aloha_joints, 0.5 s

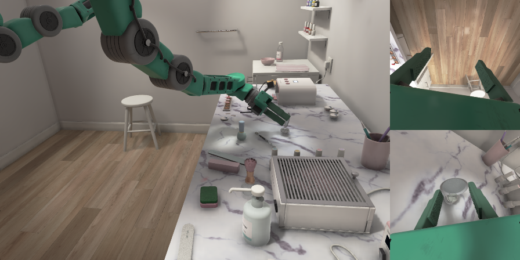R joints 15 15 25 37 93 90 23, 493 -578 49, -9 -85 -52, -72 -31 63, 57. L joints -12 9 87 15 123 145 134, 535 127 309, 0 0 -100, 0 100 0, 104. Torso joints 404. Base. Camera -554 -678 475, 83 38 -41, 39 -92 -6
[-0.201, 0.149, 1.526, 0.265, 2.139, 2.523, 2.340, 1.00, 0.260, 0.261, 0.430, 0.645, 1.622, 1.566, 0.409, 0.55, 0.404, 0.000, 0.000, 0.000]

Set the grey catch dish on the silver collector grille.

[-0.201, 0.149, 1.526, 0.265, 2.139, 2.523, 2.340, 1.00, 0.254, 0.168, 0.425, 0.750, 1.582, 1.491, 0.641, 0.48, 0.404, 0.000, 0.000, 0.000]
